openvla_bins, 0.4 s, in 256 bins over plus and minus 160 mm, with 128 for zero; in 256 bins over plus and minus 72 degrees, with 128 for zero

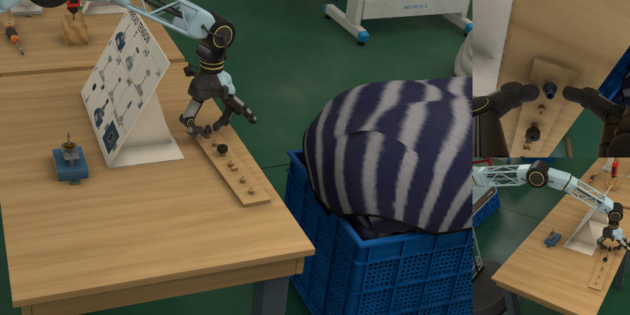R -72 -69 1912, -6 85 52, 78 -28 56, 32, tips 0 -29 158, 30 124 157, 0 26 160, -30 125 157. Camera 952, 6 -86 -51

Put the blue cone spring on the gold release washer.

128 128 128 128 128 128 31 128 131 128 128 128 128 128 122 128 128 128 128
